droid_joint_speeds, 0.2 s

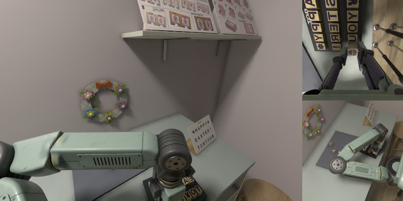R joints -27 106 67 144 66 92 -23, 409 -203 70, 7 -1 -100, -99 12 -7, 23. Torso joints 618. Base. Camera 235 -48 532, 78 -48 -41, -52 -85 0

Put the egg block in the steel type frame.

[0.01, -0.04, 0.16, 0.06, 0.15, -0.08, -0.03, 1.00, 0.000, 0.000, 0.000, 0.00]
